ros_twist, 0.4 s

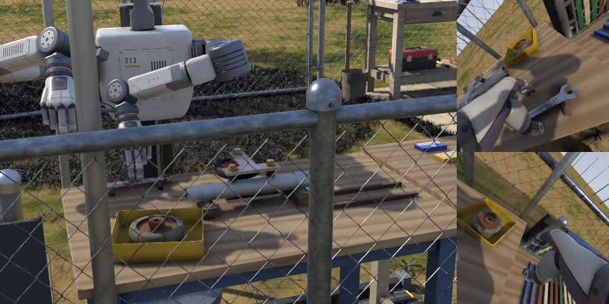R 609 -205 223, 0 0 -100, 100 0 0, 45, tips 15 17 124, 24 76 126, 6 77 125, -10 40 66, -21 39 59. L 398 -72 48, 0 0 -100, -98 -21 0, 70, tips 15 -4 125, 24 -89 126, 6 -89 126, -10 -41 66, -22 -39 59. Base. Camera 2090 -86 651, -94 16 -31, 17 98 -2

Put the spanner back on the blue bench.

right_twist: {linear: {x: 0.000, y: 0.000, z: 0.000}, angular: {x: 0.00, y: 0.00, z: 0.00}}
right_gripper: {position: 0.045}
right_thumb: {thumb_x: 0.000, thumb_y: 0.000, thumb_z: 0.000}
right_index: {index_x: 0.000, index_y: 0.000, index_z: 0.000}
right_middle: {middle_x: 0.000, middle_y: 0.000, middle_z: 0.000}
right_ring: {ring_x: 0.000, ring_y: 0.000, ring_z: 0.000}
right_little: {little_x: 0.000, little_y: 0.000, little_z: 0.000}
left_twist: {linear: {x: 0.007, y: 0.056, z: 0.226}, angular: {x: 0.00, y: 0.00, z: 0.00}}
left_gripper: {position: 0.070}
left_thumb: {thumb_x: 0.000, thumb_y: 0.000, thumb_z: 0.000}
left_index: {index_x: 0.000, index_y: 0.000, index_z: 0.000}
left_middle: {middle_x: 0.000, middle_y: 0.000, middle_z: 0.000}
left_ring: {ring_x: 0.000, ring_y: 0.000, ring_z: 0.000}
left_little: {little_x: 0.000, little_y: 0.000, little_z: 0.000}
cmd_vel: {linear: {x: 0.000, y: 0.000}, angular: {z: 0.000}}
